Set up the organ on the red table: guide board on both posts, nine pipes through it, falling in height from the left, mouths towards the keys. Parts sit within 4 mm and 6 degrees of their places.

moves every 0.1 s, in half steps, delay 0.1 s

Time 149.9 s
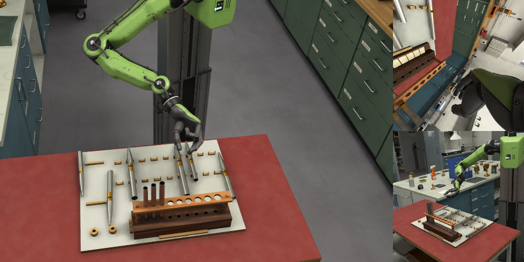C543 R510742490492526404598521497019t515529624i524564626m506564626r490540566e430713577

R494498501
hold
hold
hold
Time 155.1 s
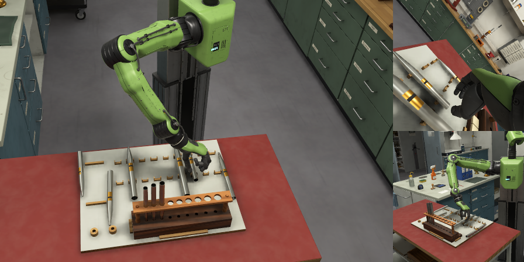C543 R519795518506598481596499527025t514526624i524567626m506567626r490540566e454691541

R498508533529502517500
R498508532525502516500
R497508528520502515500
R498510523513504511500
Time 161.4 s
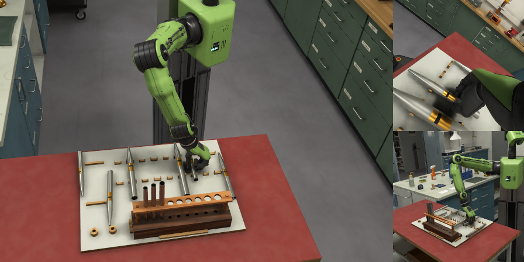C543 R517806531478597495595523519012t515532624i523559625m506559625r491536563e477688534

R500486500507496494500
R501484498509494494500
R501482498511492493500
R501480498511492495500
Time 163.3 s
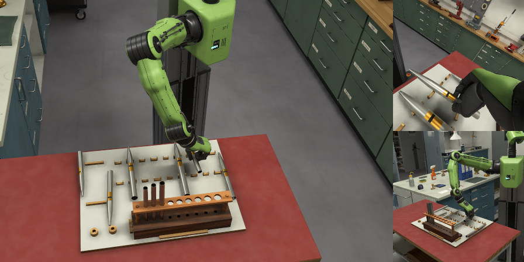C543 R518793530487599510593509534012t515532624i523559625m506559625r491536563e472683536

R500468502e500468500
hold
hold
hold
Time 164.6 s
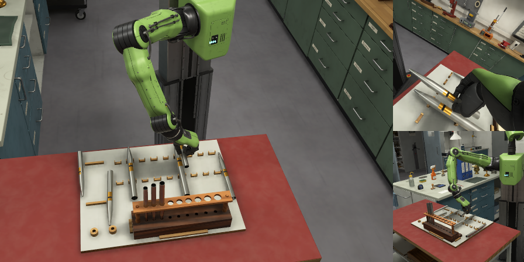C543 R507788531488599511596509526012t515532624i523559625m506559625r491536563e459677542

B500500435
B500500442
B500500454
B500500469
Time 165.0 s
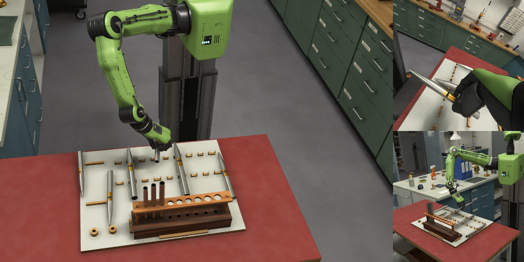C543 R481788536491599514600509505012t515532624i523559625m506559625r491536563e439677555

hold
R504498499
hold
hold
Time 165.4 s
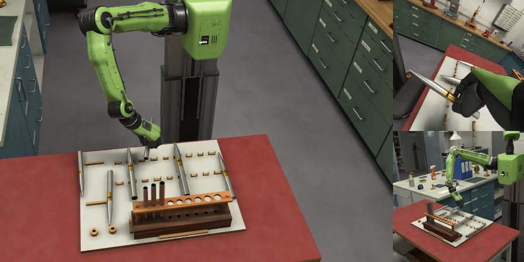C543 R475787539492599514600509499012t515532624i523559625m506559625r491536563e434677560

hold
hold
R498496492493500498500
R498494484484502494500
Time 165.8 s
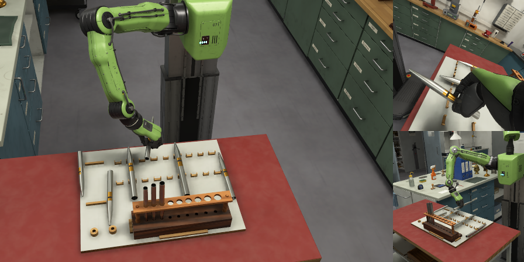C543 R475787539491599514600509499012t515532624i523559625m506559625r491536563e434677560

R498490478474502488500
R495486474467502486500
R497484472465502486500
R498482469465504486500
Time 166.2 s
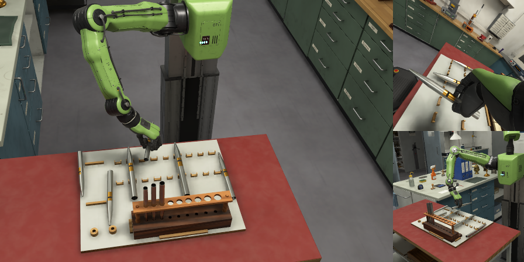C543 R475786534497600501600503498012t515532624i523559625m506559625r491536563e426678566

R500482469464504489500
R498482469462504489500
R499480471463504491500
R496480470463506491500
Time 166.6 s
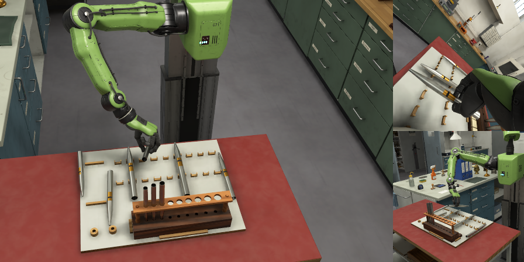C543 R475782526507595471600492495012t515532624i523559625m506559625r491536563e415685576

R496480470463506493500
R496480470463508493500
R497478472463510493500
R497478472464510495500
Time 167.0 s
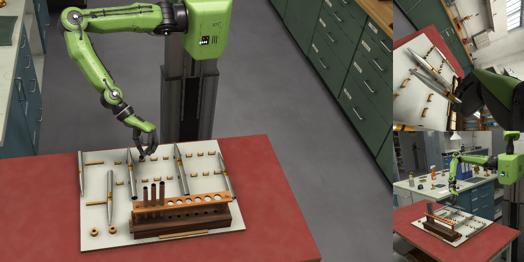C543 R474777518510584446599485494012t515532624i523559625m506559625r491536563e406696587

R497478472462512497500
R496478470462514497500
R499478471465514499500
R501478473465516499500
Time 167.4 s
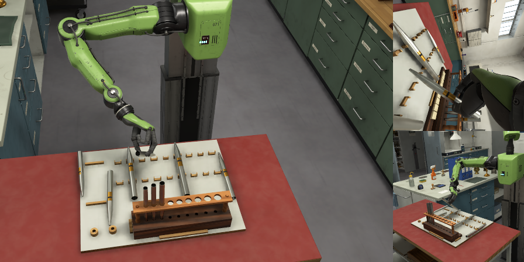C543 R473771511506565425597480490012t515532624i523559625m506559625r491536563e402712598

R504476474465518501500
R506472474465518501500
R512470474468520502500
R515468471468522502500
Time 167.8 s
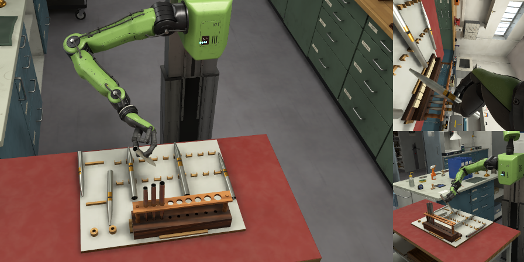C543 R473765505495544411596477484012t515532624i523559625m506559625r491536563e404734606

R519462470468522504500
R523460467471522507500
R526458464475524508500
R529456461478524510500
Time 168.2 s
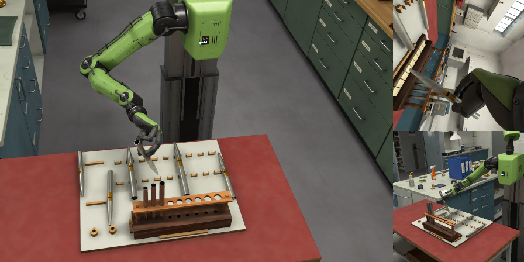C543 R475757499479523405593475473012t515532624i523559625m506559625r491536563e419759608

R535458458483520513500
R536460456487518514500
R541464450494516516500
R546466447499514519500
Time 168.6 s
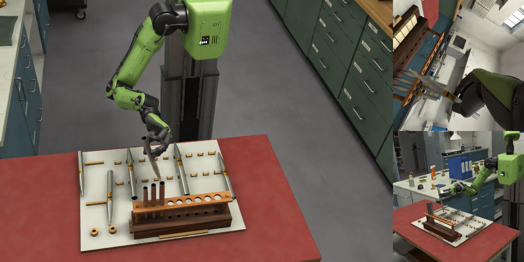C543 R480749491464510407590478463012t515532624i523559625m506559625r491536563e443777600

R553472441501510520500
R557478440504504522500
R553488443507502521500
R547498449506500517500
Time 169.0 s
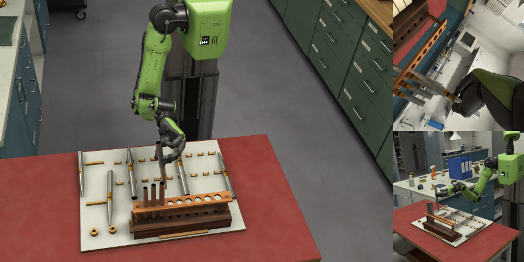C543 R491741477455503411589492455012t515532624i523559625m506559625r491536563e469781586

R529506460505498511500
R513512472501500506500
R504508484500500502500
hold
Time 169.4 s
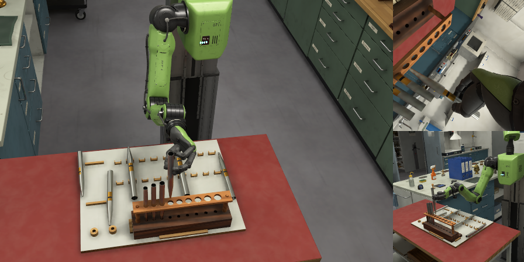C543 R498742468455502411589502455012t515532624i523559625m506559625r491536563e480778579

R502500500
hold
hold
hold
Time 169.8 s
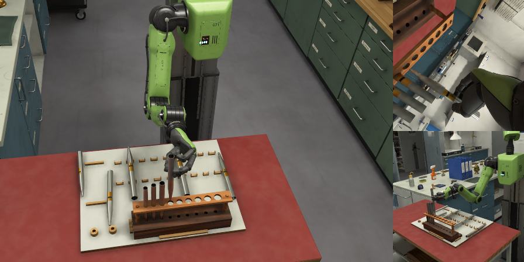C543 R498742467455502411589502455012t515532624i523559625m506559625r491536563e480778579

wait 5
R502508500499500502500
R502516500
R502522500
R502526500498498500500
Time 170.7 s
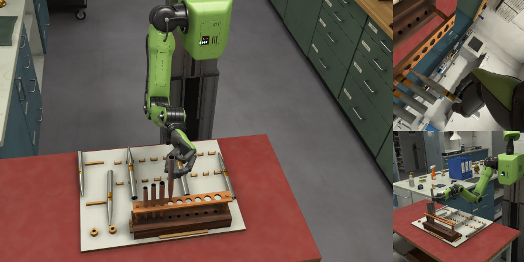C543 R498744467455501411589502455012t515532624i523559625m506559625r491536563e480778579

R502532500
R500536502
R500538502
R500540500
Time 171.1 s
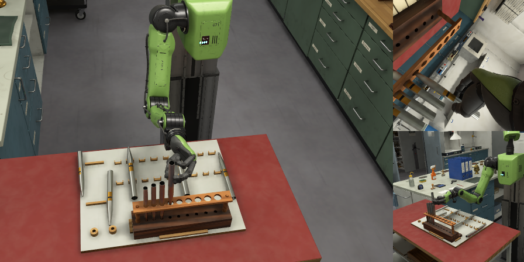C543 R498751467456501410590502456012t515532624i523559625m506559625r491536563e479780582

R500540500
R500540500500500500500
R502534500
R502530501
